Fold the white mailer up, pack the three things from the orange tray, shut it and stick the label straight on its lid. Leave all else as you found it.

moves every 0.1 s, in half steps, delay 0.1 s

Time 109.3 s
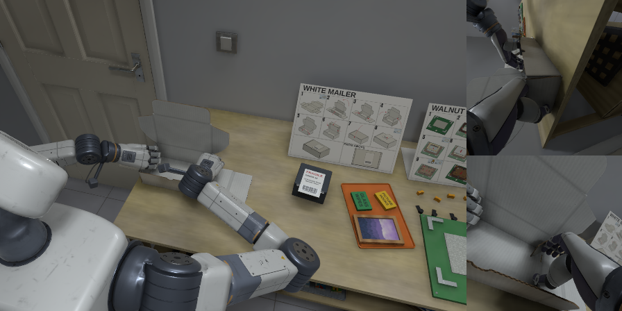C546 R477714434499595530531472591053t515513624i521579625m504581626r488582622l473584609e537690344 L430716450525569568405503532003t515455622i522437625m504437625r488437621l472436609e319677400

R479504530502510496500
R492498514499502498500i501502501
R504472495489488498500
R510442482481478496500
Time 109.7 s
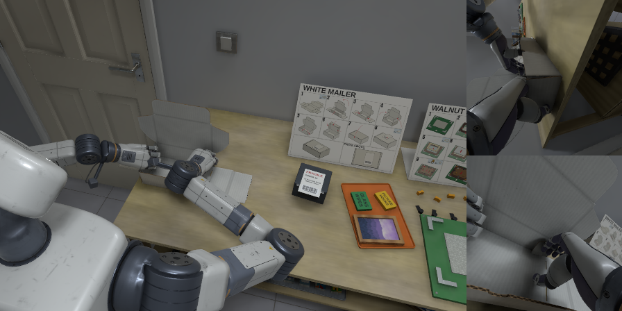C546 R474713438504595531536470588053t515513624i522580625m504581625r488582622l473584609e529693352 L430716450525569568405503532003t515455622i522437625m504437625r488437621l472436609e319677400

R513428473480470494500
R515438467481468493500t500505500i500495500m500495500r500494500l500494500
R517462463492466495500i499495500r500490500
R517482460502462499500i499495500m500495500r500495500l500495500
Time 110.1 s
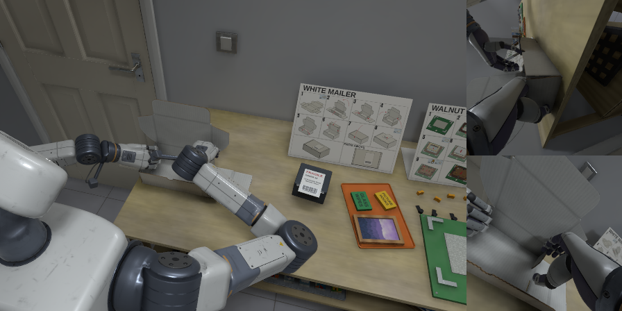C546 R476701432503598520516480597049t515515624i522578626m504579626r488579622l473581609e535684353 L430716450525569568405503532003t515455622i522437625m504437625r488437621l472436609e319677400

R517500456508462502500t500504500i499494500m500495500r500495500l500495500
R518502453511462502500t500504500m500495500l500495500e556470410
R517506452513462501500t500504500e555462404
R518504453513462501500t500502500i500498500m500499500
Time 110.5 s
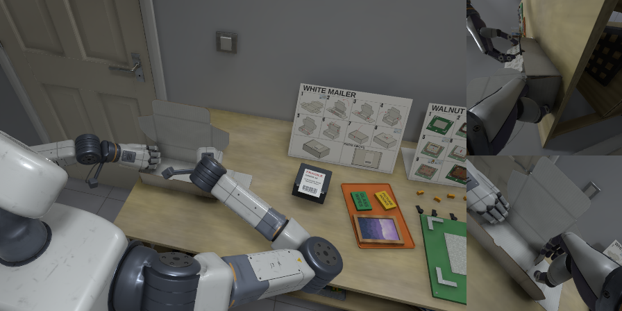C546 R479699423497597526491474596037t515520624i521572626m504572625r488572622l473575609e546679339 L430716450525569568405503532003t515455622i522437625m504437625r488437621l472436609e319677400

R516506454511462502500t500506499i500496499m500498499
R515504457510464501500t500501500i500501500m499500500
R511504472507476500500i500501500
Rm500501500
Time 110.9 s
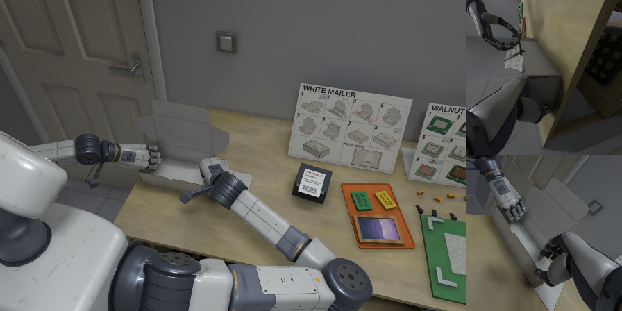C546 R482700413489594532468466589032t515523624i521570625m504571625r488572622l473574609e554670321 L430716450525569568405503532003t515455622i522437625m504437625r488437621l472436609e319677400

hold
hold
hold
hold
R503526508498492501500
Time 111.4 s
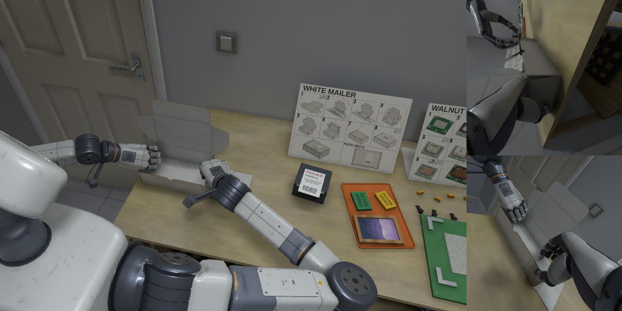C546 R482700413488594532467466588034t515522624i521571625m504572625r488572622l473574609e555668318 L430716450525569568405503532003t515455622i522437625m504437625r488437621l472436609e319677400

R504550514498482501500
R507558522498474501500
R507546529498470501500
R506526539500466500500
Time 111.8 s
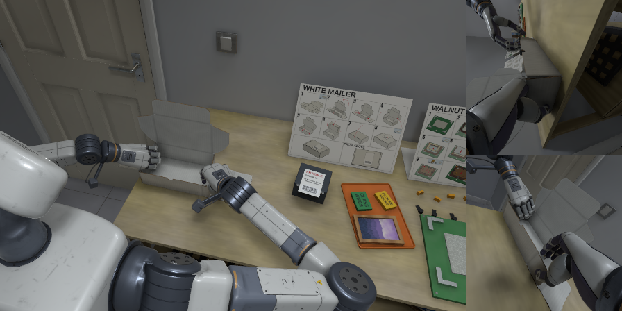C546 R483709416483594529454466582034t515522624i521571625m504572625r488572622l473574609e555668319 L430716450525569568405503532003t515455622i522437625m504437625r488437621l472436609e319677400

R503514546500462500500
R493504549500460500500
R483504548500460500500t499501500
R467504545502460503500
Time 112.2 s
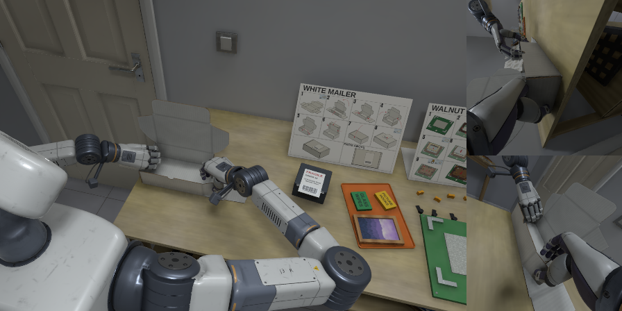C546 R482710424476594524434466567035t516521625i521571625m504572625r488572622l473574609e554667329 L430716450525569568405503532003t515455622i522437625m504437625r488437621l472436609e319677400

R454504536504460507500
R445502521506460510500t499502500e472534549
R441500504510464512500e475534535
R446500489510470515500e482530516 Le500508496
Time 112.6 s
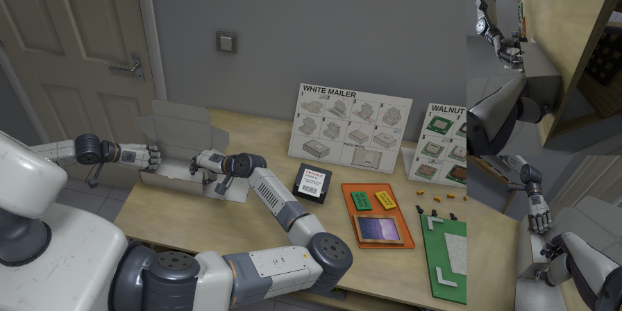C546 R473710428466592520422461549036t515520625i521571625m504572625r488572622l473574609e550672337 L430716450525569568405503532003t515455622i522437625m504437625r488437621l472436609e319677400

R455500481507478515500t500504499e486528504
R473500487504486510500
R492496495t501504499
R516468506t501503500
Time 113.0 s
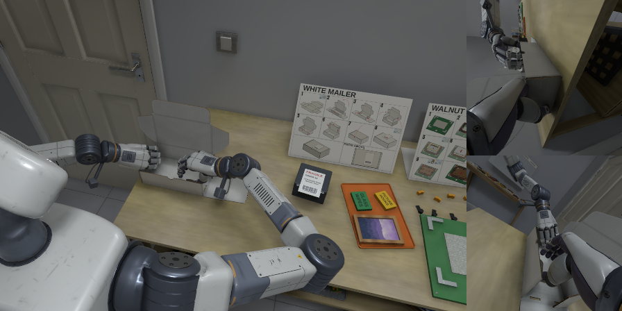C546 R465709425457588519420453536034t514522624i521571625m504572625r488572622l473574609e547677339 L430716450525569568405503532003t515455622i522437625m504437625r488437621l472436609e319676401

R534438512t502503500
R552428514
R565444513t502501500
R581474512t501499500
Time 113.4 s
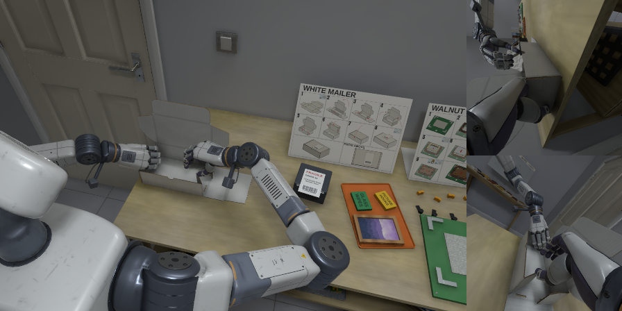C546 R473698427457588519420453536032t515525624i521571625m504572625r488572622l473574609e548674339 L430716450525569568405503532003t515455622i522437625m504437625r488437621l472436609e319676401

R594498509t500498500e514486477
R600514508
R600518508500502500500t499493500i500506500m500505500r500506500l500506500
R597530507501506502500t500486500i500514500m500513500r500512500l500513500
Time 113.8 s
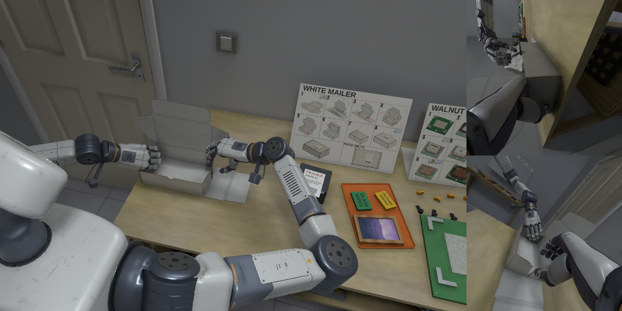C546 R491697428457588519420452537034t515523624i521571625m504572625r488572622l473574609e551671335 L430716450525569568405503532003t515455622i522437625m504437625r488437621l472436609e319676401

R593540505503512505500r500512500
R589552502505518511500
R582556502505522511500t500497500i500502500e502516463
R553540502503516508500e501510476
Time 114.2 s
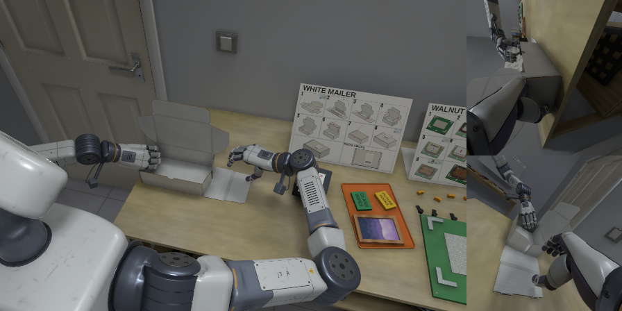C546 R509705429454585526426447542060t515510624i521584625m504584625r488584622l473586609e552673330 L430716450525569568405503532003t515455622i522437625m504437625r488437621l472436609e319676401

Re501502490
hold
hold
hold
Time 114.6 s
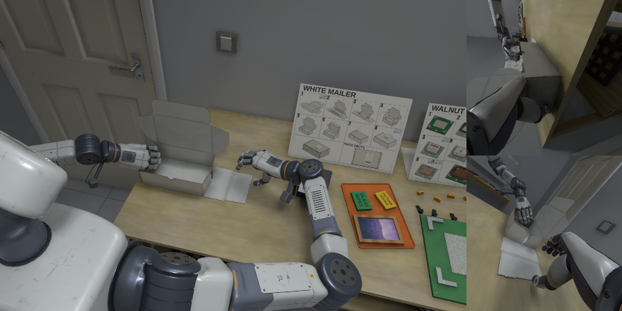C546 R513708429454584529430445545060t515509624i521584626m504585625r488585622l473586609e552674327 L430716450525569568405503532003t515455622i522437625m504437625r488437621l472436609e319676401

R499510503 L493528504504500500500
R499518503 L493526504504500495500
R498524504500500500500 L492524505503500493500
R498524504 L492524505503500493500
R498522504 L492522505503500493500
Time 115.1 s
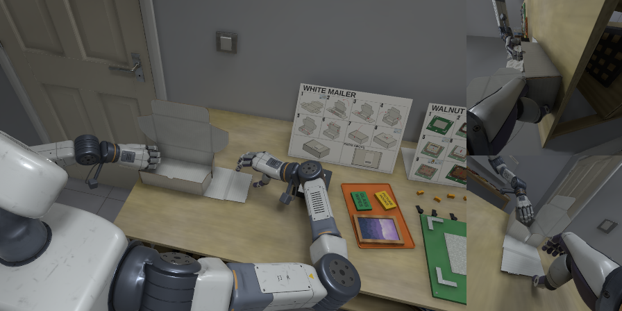C546 R513710429454584529429445545060t515509624i521584626m504585625r488585622l473587609e551675327 L430716450527569567405506531003t515456622i522437625m504437625r488437621l472436609e318676400

R498520504 L492520505503500493500
R487514506 L494520506504500495500
R475506509
R464502511
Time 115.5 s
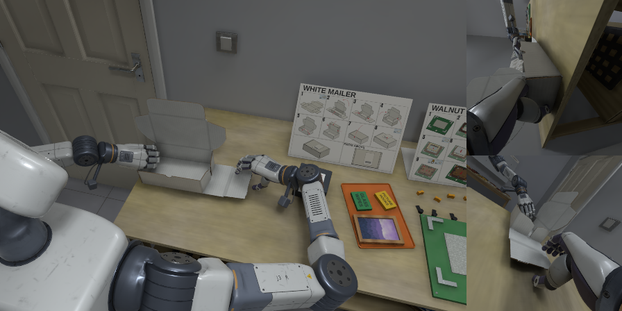C546 R512714429454584529430445545060t515509624i521584626m504585625r488585622l473587609e550677327 L430716450530568566406511531003t515455622i522437625m504437625r488437621l472436609e317676399

R464502511
R479502508
Lt501493497i499505499m500503499
R499502503 L496520505505500504500t500498499i500502499m500501499
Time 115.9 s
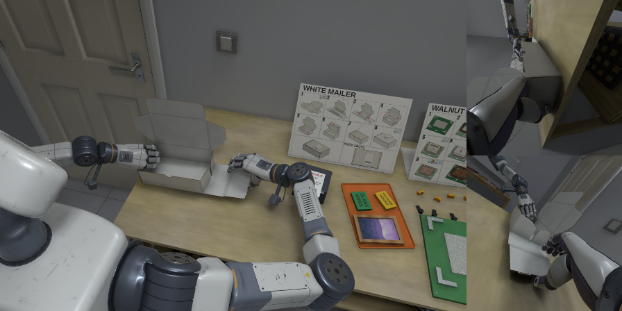C546 R506714431454584529429446545061t515509624i521584626m504585625r488585622l473587609e550678329 L430716450530568566406511531003t515456622i522437625m504437625r488437621l472436609e317676399

R499504503500500500500 L496520505506500506500t500501500i500499500m500499500r500499500l500499500
L498520504507500507500t500503500i500497500m500497500r500496500l500496500
L498516504505498508500t500505500i500495500m500495500r500495500l500494500
L498502501492496510500t500526502i500482500m500485500r500489501l500486501
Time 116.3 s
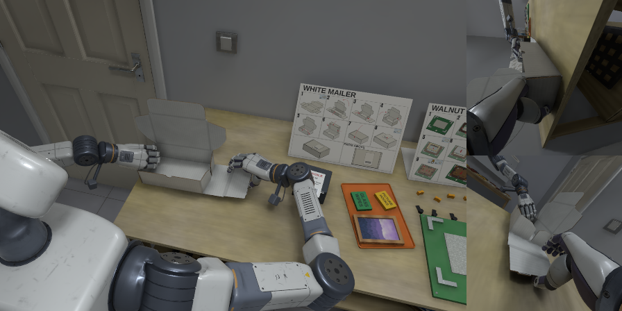C546 R506714431454584529429446545061t515509624i521584626m504585625r488585622l473587609e550678329 L430716451528569567405508532008t515458622i521435625m504435625r488434621l472434609e318676400

L502482499479492511500t500531502i500477500m500481500r500483501l500484501
R498502501 L505464497470490512500i500485500m500486500r500487501l501488500
L507452496467488511500t500513500i500496500m500493500r500490500l500491499
L506452494467488511500t500505500l500495499
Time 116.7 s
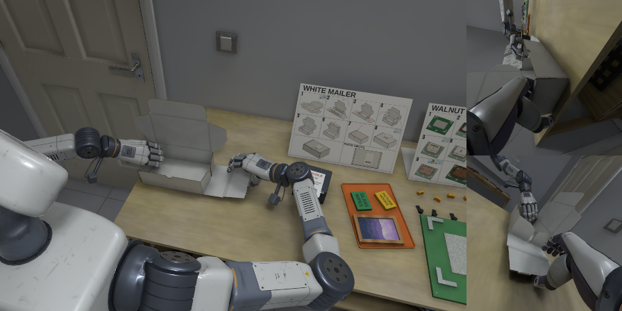C546 R506714431454584529429446545060t515509624i521584626m504585625r488585622l473587609e550678329 L430713450519580556403505525057t515487624i522414625m504417625r488418622l473417610e321672404

R500502500t500500501 L507452496464488511500
L508454495464488511500
L510458494464488511500
L520464490464488511500
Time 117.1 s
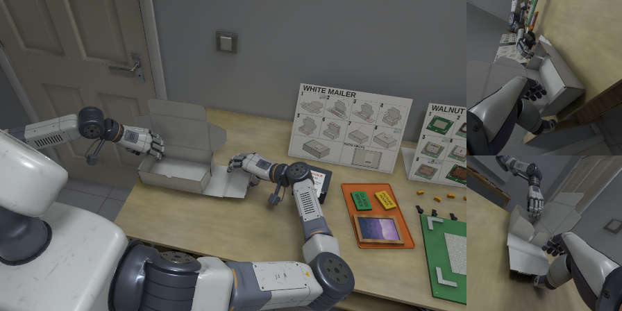C546 R506714431454584529429446545060t515510625i521584626m504585625r488585622l473587609e550678329 L431705448510591539402503517060t515490624i522416625m504416625r488415622l472413609e326667409

Rt500499500 L530472488465484508500t500505500i499495500m500495500r500495500l500495499
L551486484467480504500
L565502480469476503500
Rt500498499 L573514477469476500500t500502500l500499500e568504521
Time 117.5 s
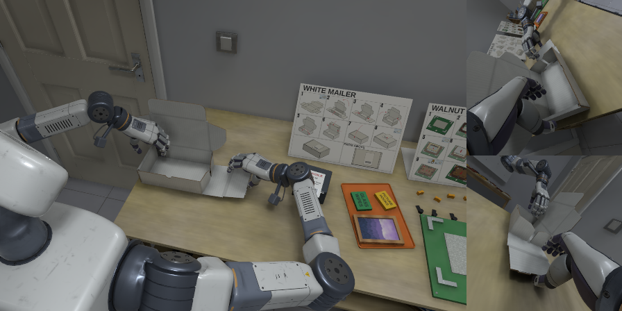C546 R506714431454584529429446545060t515510625i521584626m504585625r488585622l473587609e550678329 L438699444502599515400501504068t515494624i521411625m504412625r487411622l472409608e339664415

L567524479472476501500
L550552485483484499500
L527578490493492500500
L510584496
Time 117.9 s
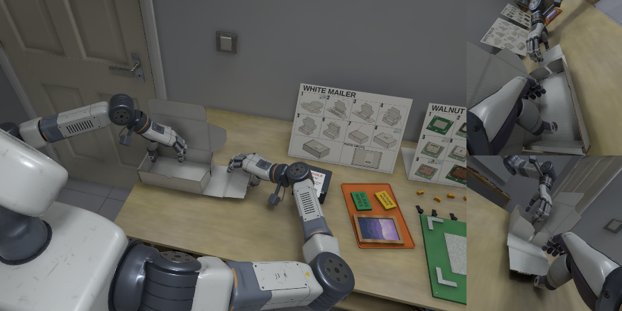C546 R506714431454584529429446545060t515510624i521584626m504585625r488585622l473587609e550678329 L449704440500600500400500492070t515496624i521411625m504411625r487410622l472408608e347666417

Rt500498500 L502574499
L500556500
L500540500
L498526501
